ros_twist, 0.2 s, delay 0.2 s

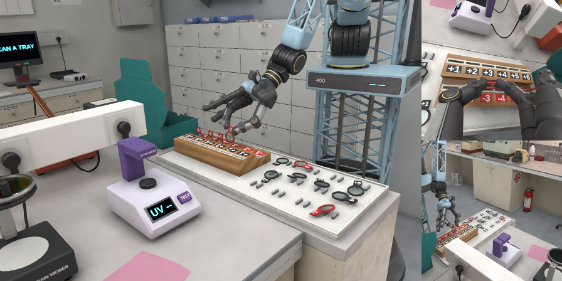R 651 -126 110, 71 -28 -64, -15 -96 25, 13, tips 0 -20 175, 30 104 173, 0 16 177, -30 97 176. Camera 1427 468 430, -70 -62 -35, -65 76 -5

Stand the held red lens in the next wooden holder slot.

twist: {linear: {x: 0.004, y: 0.002, z: -0.032}, angular: {x: 0.00, y: 0.00, z: 0.00}}
gripper: {position: 0.000}
thumb: {thumb_x: 0.000, thumb_y: 0.000, thumb_z: 0.000}
index: {index_x: 0.000, index_y: 0.000, index_z: 0.000}
middle: {middle_x: 0.000, middle_y: 0.000, middle_z: 0.000}
ring: {ring_x: 0.000, ring_y: 0.000, ring_z: 0.000}
